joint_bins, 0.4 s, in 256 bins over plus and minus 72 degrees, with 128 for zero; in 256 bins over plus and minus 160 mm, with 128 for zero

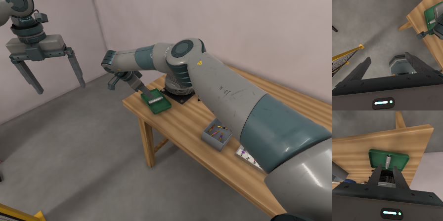R joints 91 -5 -118 46 -97 89 -55, 780 -88 79, 16 -51 -84, 95 30 -1, 42. L joints 99 37 -86 88 97 -100 52, 663 227 270, 0 0 -100, 0 -100 0, 128. Torso joints 696. Camera 135 -18 622, 67 -17 -72, -24 -97 0

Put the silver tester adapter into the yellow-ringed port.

121 125 122 120 122 125 127 84 128 128 128 128 128 128 128 255 128
